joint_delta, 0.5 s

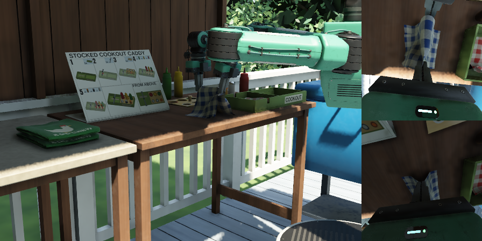R joints 98 12 -97 75 -79 87 -91, 651 5 905, -3 1 -100, -45 -89 0, 2. L joints 95 34 -91 118 -101 80 -122, 531 65 909, 27 -13 -95, -45 -89 0, 3. Torso joints 518. Base. Camera 83 1649 1142, 36 -91 -21, -93 -37 0

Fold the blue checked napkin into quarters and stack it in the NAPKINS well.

R573525542509552579496498 L591456559466616565509499 B500500500
